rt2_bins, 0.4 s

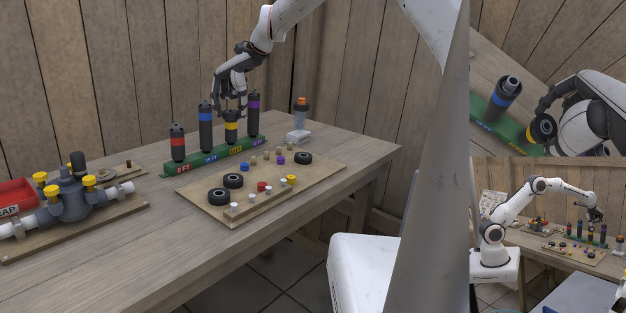R 723 425 920, 0 0 -100, 60 80 0, 17, tips -1 39 177, 43 92 178, 9 63 99, -14 58 88, -31 58 79. Base. Camera -270 280 1218, 90 12 -41, 13 -99 1

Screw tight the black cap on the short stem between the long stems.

0 128 128 128 128 128 128 231 137 126 126 119 131 128 128 128 128 128 128 128 128 128 128 128 128 128
